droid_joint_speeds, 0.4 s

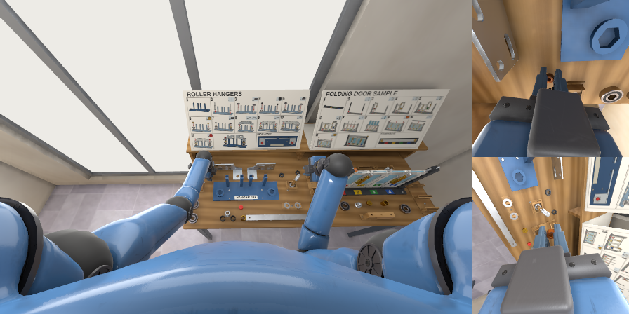R joints 20 -4 129 8 -103 -108, 443 -314 292, 39 1 -92, 92 2 39, 17. L joints -8 21 51 0 -72 -95, 535 154 30, 0 0 -100, -98 21 0, 17. Torso joints 845. Base. Head 0 58. Camera 100 0 956, 53 0 -85, 0 -100 0

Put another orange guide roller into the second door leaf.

[0.00, 0.01, -0.01, 0.00, 0.00, 0.00, 1.00, -0.15, -0.01, 0.52, -0.02, -0.51, 0.24, 1.00, 0.000, 0.000, 0.000, 0.000, 0.00, 0.00]
